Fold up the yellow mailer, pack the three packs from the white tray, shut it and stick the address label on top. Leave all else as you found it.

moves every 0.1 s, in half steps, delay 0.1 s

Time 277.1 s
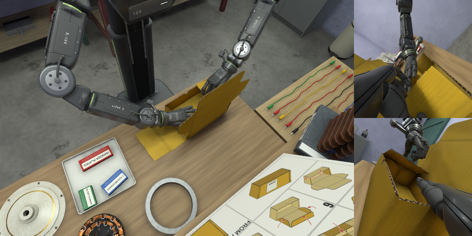C561 R521691352542587526589455508023t542589563i523620582m503629586r485621582l467602573e420626345 L546671373486595472576529558035t514494593i513429593m505463562r492467556l482467550e594592452

Rt502498500l499502496 L587460574483500520500t499499500
Rt503498500l499502496 L599470588488496516500t498499499
Rt502499500l499502496 L602478593495492514500
Rt502500500l499502495 L604482597498488513500
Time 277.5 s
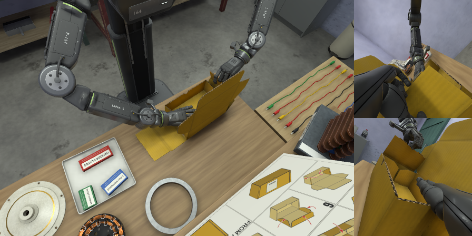C561 R521691352541587526589455507024t542588562i523620582m503629586r485621582l467603572e420626345 L558664382476590463573542555034t514493593i513429593m505463562r492467556l482467550e597595471

Rl498502495 L603490596499486512500
Rt500501500l498502495 L601502595497486508500
Rt498501500l498502495 L599520591495486504500
Rt499500500l498502495 L597542587493486500500
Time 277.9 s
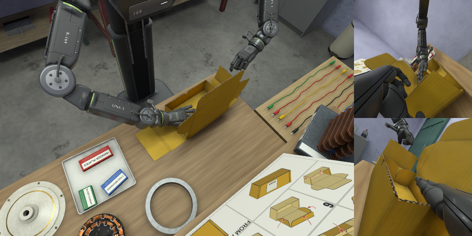C561 R521691352541587526589456507024t544588562i523620582m503629586r485621582l467603572e420626345 L575662397473588460566547559034t513492592i513429593m505463562r492467556l482467550e596596489

Rl498502495 L582548574494486498500
Rt501499500l498502494 L553536549
Rt502499500l498503493
Rl497502494
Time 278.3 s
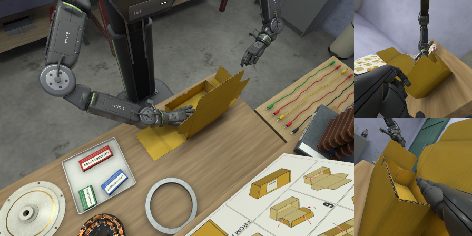C561 R521691352541587526589456507024t542589562i523620582m503629586r485621582l467604571e420626345 L588668409476586455561549562034t513492592i513429593m505463562r492467556l482467550e593599496

Rt501499500l497504492
R499506502l497502496
Rl497502497
Rt502499500l497501499
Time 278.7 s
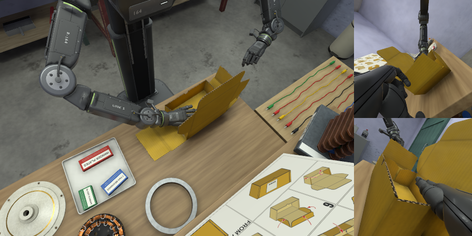C561 R521691352541587526589456508025t543588562i523620582m503629586r485621582l467605567e420626345 L590669410477586455561549562034t513492592i513429593m505463562r492467556l482467550e593599497

L497498500
Rt499501500l497501500 L496496502
Rt502500501
Rt498501500l496501500
Rt499500500l496500500
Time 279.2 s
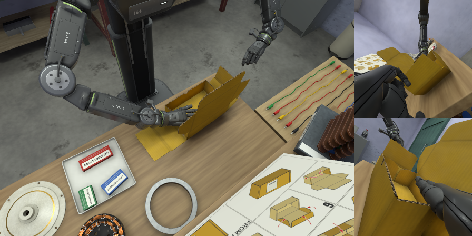C561 R521691352541587526589456508025t545588562i523620582m503629586r485621582l467605568e420626345 L589669410477586455561549562034t513492592i513429593m505463562r492467556l482467550e593599497

Rt497500500l496500500
Rt499500500l496499501
Rt501500500
Rt502499500l496499501 Lt500501502i500499503m500500502
Rt501500500 Lt500505507i501493508m500499514r500501508l501501502
Rl496499501 Lt502511511i503487511m498483534r499494529l501502516
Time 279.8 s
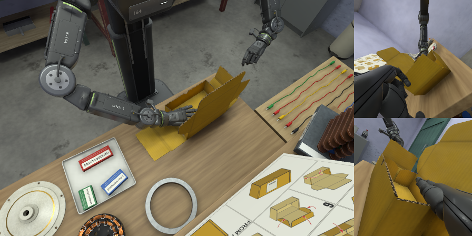C561 R521691352542587526589455508024t543588562i523620582m503629586r485621582l467605569e420626345 L589668410477586455561549562034t513492592i513429594m505464563r492467556l482467550e593599498

Rt501500500l496498502 Lt500515509i504486508m498463540r497468545l498485536
Rt500500499 Lt500512505i504493504m499453529r498449538l494456537
Rt499500500l496499500 Lt499508500m500462511r499453519l493449522
Li501498500m500478501r500473504l496458501
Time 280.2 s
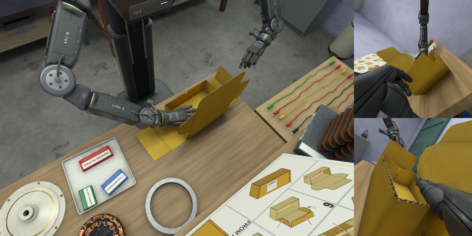C561 R521691352542587526589455508024t544588562i523620582m503629586r485621582l466604570e420626345 L589669410477586455561549562072t513507604i516413604m503433605r489442600l481456585e593599497

Rt501500500l496499501 Lm500490499r500486499
Rt502499500l497498502 Ll500491496
Rt501500500
Rl497499500 Lr500498499
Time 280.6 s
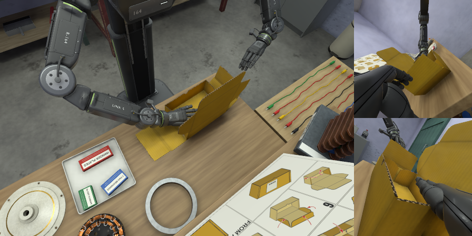C561 R521691352542587526589455508024t543588562i523620582m503629586r485621582l466604571e420626345 L589669410477586455561549562081t513510603i517411604m503411606r489412603l477414587e593599498

Rt502499500l497499501
Rt500500501
Rt500499500
Rl498497502
Rt499500499l498497503
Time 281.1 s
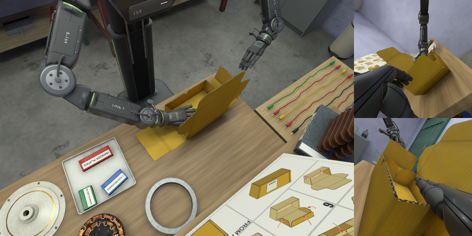C561 R521691352542587526589455508025t544588563i523620582m503629586r485621582l466603572e420626345 L589669410477586455561549562081t513510603i517411604m503410605r489410602l476412586e593599498

Rt502500500l498497502
Rt500501500l498501498
Rt502500500
R497508500t499500500l499502497 L489512492t500488502i500505501m500505500r500505500l500503502
